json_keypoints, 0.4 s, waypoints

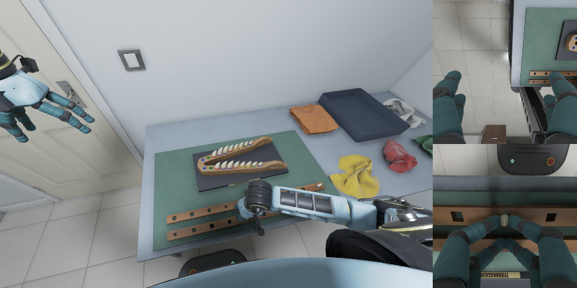R 278 -166 47, 7 0 -100, -2 100 0, 6, tips 19 -11 130, 19 11 130, -19 6 131, -19 -6 131. L 469 301 430, 0 0 -100, 0 -100 0, 112, tips 19 66 131, 19 -66 131, -19 -66 131, -19 66 131. Base. Head -12 52. Camera 126 -15 712, 60 -13 -79, -21 -98 0
{"right": {"points": [269.5, -166.3, 166.4, 278.1, -179.4, 46.8, 277.6, -153.4, 46.7], "thumb": [18.6, -11.5, 130.2], "index": [18.6, 10.8, 130.2], "middle": [-18.6, 6.1, 130.6], "ring": [-18.6, -5.6, 130.8]}, "left": {"points": [468.9, 301.0, 549.8, 468.7, 235.2, 429.7, 468.7, 366.9, 429.8], "thumb": [18.6, 66.1, 131.0], "index": [18.6, -66.1, 131.0], "middle": [-18.6, -66.1, 131.0], "ring": [-18.6, 66.1, 131.0]}, "base": [0.0, 0.0, 0.000], "head": [-0.210, 0.907]}

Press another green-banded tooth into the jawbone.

{"right": {"points": [275.9, -163.7, 198.7, 284.8, -173.5, 79.1, 283.7, -153.5, 79.0], "thumb": [18.6, -2.7, 126.8], "index": [18.6, -3.3, 124.0], "middle": [-18.6, -9.4, 123.0], "ring": [-18.6, 10.4, 122.7]}, "left": {"points": [468.9, 301.0, 549.8, 468.8, 235.1, 429.8, 468.8, 366.8, 429.8]}, "base": [0.0, -0.1, 0.000]}
